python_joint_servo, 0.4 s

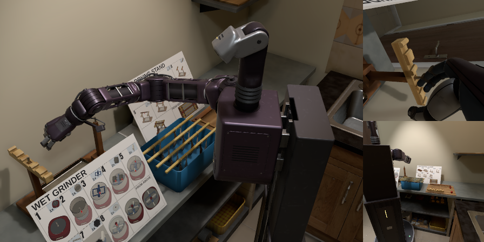R joints 71 29 -64 92 42 -65 -10, 640 -50 301, 51 -30 -80, 53 85 3, 33, tips 13 17 104, 20 63 105, 5 62 106, -8 34 55, -18 33 50. Torso joints 756. Base. Camera 127 817 1079, 9 -80 -60, -99 -12 1
arm.servo_j([1.236, 0.500, -1.118, 1.610, 0.734, -1.131, -0.177])
arm.gripper.move(0.033)
arm.move_thumb(0.013, 0.017, 0.104)
arm.move_index(0.020, 0.063, 0.105)
arm.move_middle(0.005, 0.062, 0.106)
arm.move_ring(-0.008, 0.034, 0.055)
arm.move_little(-0.018, 0.033, 0.050)
torso.move(0.756)
base.move(0.000, 0.000, 0.000)

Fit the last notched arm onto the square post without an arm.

arm.servo_j([1.238, 0.488, -1.121, 1.593, 0.734, -1.128, -0.181])
arm.move_index(0.020, 0.062, 0.105)
base.move(-0.047, -0.075, -0.014)
